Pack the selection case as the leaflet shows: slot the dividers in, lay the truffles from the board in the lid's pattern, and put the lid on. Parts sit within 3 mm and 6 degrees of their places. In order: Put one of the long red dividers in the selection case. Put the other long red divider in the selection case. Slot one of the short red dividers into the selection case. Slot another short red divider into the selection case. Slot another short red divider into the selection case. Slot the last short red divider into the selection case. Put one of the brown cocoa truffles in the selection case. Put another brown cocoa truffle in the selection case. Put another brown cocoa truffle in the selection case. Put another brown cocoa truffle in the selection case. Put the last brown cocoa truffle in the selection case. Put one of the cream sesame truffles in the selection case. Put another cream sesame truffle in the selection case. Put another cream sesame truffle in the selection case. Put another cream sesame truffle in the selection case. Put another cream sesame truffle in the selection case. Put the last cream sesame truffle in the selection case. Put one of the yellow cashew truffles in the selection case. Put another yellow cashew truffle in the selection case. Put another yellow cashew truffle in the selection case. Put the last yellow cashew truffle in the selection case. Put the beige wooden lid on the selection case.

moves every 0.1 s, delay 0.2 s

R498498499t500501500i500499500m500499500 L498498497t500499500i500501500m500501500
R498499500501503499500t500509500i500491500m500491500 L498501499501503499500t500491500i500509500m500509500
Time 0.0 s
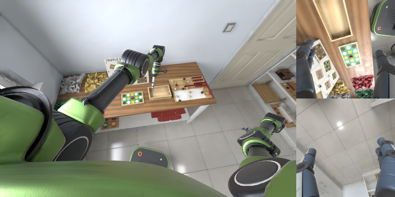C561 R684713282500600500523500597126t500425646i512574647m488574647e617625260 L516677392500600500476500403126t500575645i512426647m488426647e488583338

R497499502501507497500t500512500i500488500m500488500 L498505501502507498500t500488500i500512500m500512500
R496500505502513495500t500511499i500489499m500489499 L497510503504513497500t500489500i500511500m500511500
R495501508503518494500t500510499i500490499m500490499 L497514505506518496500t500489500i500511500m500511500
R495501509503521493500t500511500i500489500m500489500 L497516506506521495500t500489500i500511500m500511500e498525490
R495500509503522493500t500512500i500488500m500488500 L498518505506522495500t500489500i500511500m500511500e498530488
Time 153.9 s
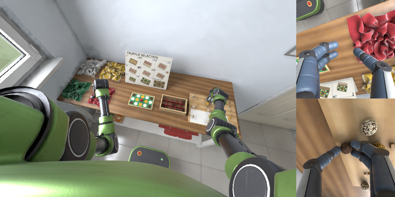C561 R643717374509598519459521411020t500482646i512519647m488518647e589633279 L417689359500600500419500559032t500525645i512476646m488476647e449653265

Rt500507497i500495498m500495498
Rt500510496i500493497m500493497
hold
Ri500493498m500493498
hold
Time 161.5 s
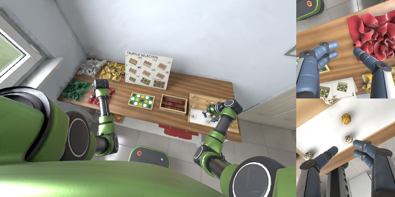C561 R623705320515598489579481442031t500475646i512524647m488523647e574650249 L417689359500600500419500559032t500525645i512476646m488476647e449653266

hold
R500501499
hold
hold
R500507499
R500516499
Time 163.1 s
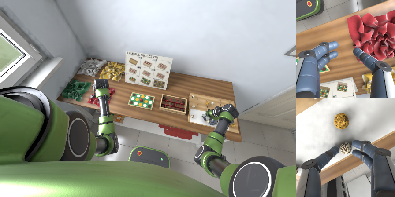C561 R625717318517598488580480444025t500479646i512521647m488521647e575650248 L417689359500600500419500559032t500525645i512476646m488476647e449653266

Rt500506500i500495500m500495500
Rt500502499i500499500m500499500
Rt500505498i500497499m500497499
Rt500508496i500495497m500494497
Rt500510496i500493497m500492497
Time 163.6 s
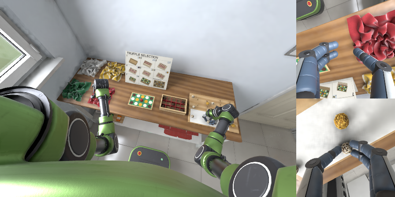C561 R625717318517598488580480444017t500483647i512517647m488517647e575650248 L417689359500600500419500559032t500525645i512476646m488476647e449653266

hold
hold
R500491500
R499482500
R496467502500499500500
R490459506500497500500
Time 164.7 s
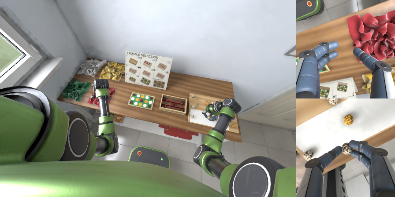C561 R619703323518598489583479448015t500485645i512516646m488517647e573650249 L417689359500600500419500559032t500525645i512476646m488476647e449653266

R446500536500488500500
R446500536500488501500
R446499536501488501500
R448500535501489501500
R452501533501489500500
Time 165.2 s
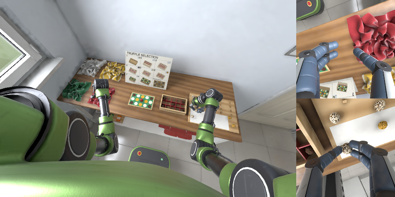C561 R597702339520598492590478463015t500485645i512516646m488517647e570648256 L417689359500600500419500559032t500525645i512476646m488476647e449653266

R462505525500492500500
R474508517500494500500
R487507508
hold
R499501500501500501500
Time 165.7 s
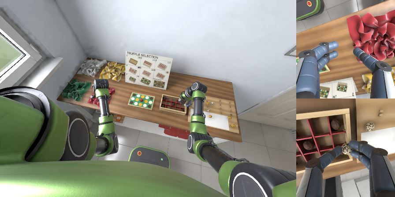C561 R579704351521598494595478476015t500485645i512516646m488517647e566646265 L418689359500600500419500559032t500525645i512476646m488476647e449653265

hold
hold
hold
R499506500
R499513500
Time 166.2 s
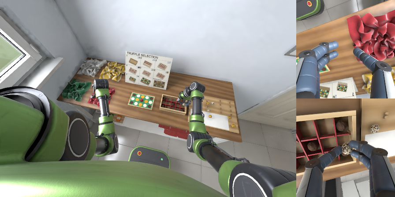C561 R577705352520598495595479477015t500485645i512516646m488517647e566645266 L417689359500600500419500559032t500525645i512476646m488476647e449653266

R499516500
R499516500t500506498i500495499m500494498
Rt500502499i500498499m500498499
R500505499t500499500i500501500m500501500
Rt500498500i500502500m500502500
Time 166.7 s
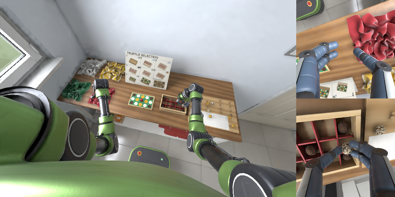C561 R577710353520598495595479477015t500485645i512516646m488517647e566645266 L417689359500600500419500559032t500525645i512476646m488476647e449653265

Rt500497500i500503500m500503500
hold
Rt500497500i500501500m500501500
hold
hold
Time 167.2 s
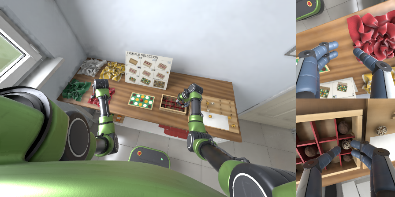C561 R577711353520598495595479476021t500481646i512519646m488520646e566645267 L417689359500600500419500559032t500525645i512476646m488476647e449653266

hold
R501491499
R503483496500501501500t500496500i500504500m500504500
R511476487501502503500
R520475475502503506500
R530482462503505509500i500502500
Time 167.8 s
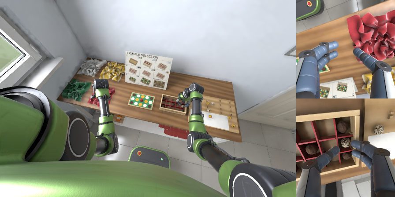C561 R577708352520598495595480476026t500478646i512521646m488521647e566645266 L417689359500600500419500559032t500525645i512476646m488476647e449653265

R537490454503506511500
R539500452503506512500
R536507455503506511500
R526514467502504508500
R515517480
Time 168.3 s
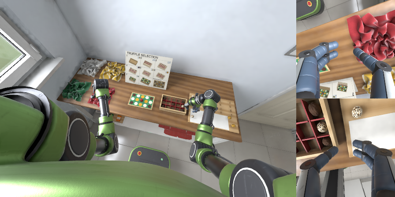C561 R590703337505600499595494469031t500476646i512523646m488523647e569649254 L417689359500600500419500559032t500525645i512476646m488476647e449653266

R507513491
hold
R501502499
hold
hold
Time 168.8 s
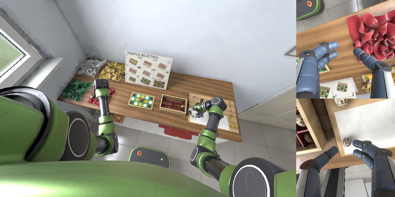C561 R595708330500600500594500466031t500476646i512523646m488523647e570650248 L417689359500600500419500559032t500525645i512476646m488476647e449653266

hold
R500507499
R500515498
R501521498
R501521499
R500515499
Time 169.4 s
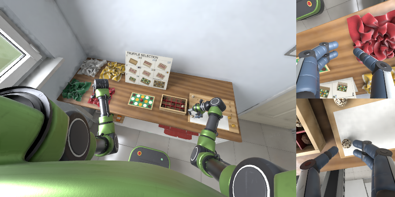C561 R595711330500600499594500466031t500476646i512523646m488523647e570650249 L417689359500600500419500559032t500525645i512476646m488476647e449653266

hold
R500502499501500500500
R500500499t500504500i500496500m500496500
Rt500505500i500495500m500495500
Rt500505500m500495500
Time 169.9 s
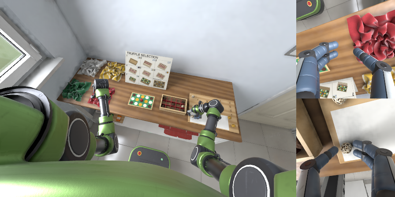C561 R596716330500600500594500466031t500476646i512523646m488523647e570650249 L417689359500600500419500559032t500525645i512476646m488476647e449653266

Rt500505500i500495500m500495500
Rt500505500i500495500m500495500
Rt500505500i500495500m500495500
Rt500500499i500495500m500500499
Rt500503498i500498499m500498499
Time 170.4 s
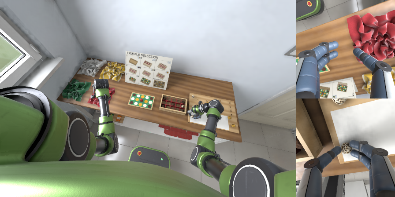C561 R596716330500600500594500466017t500482646i512516647m488517647e570650249 L417689359500600500419500559032t500525645i512476646m488476647e449653266

Rt500507497i500497498m500495498
hold
Ri500496499
Ri500496499
hold
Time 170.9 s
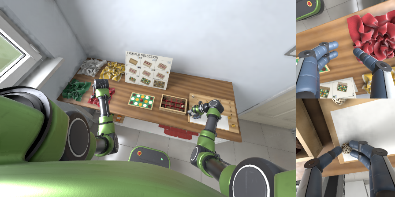C561 R596716330500600500594500466015t500484645i512516646m488516646e570650249 L417689359500600500419500559032t500525645i512476646m488476647e449653266

Ri500495498
hold
Rm500495498
Rt500506498
R500495499
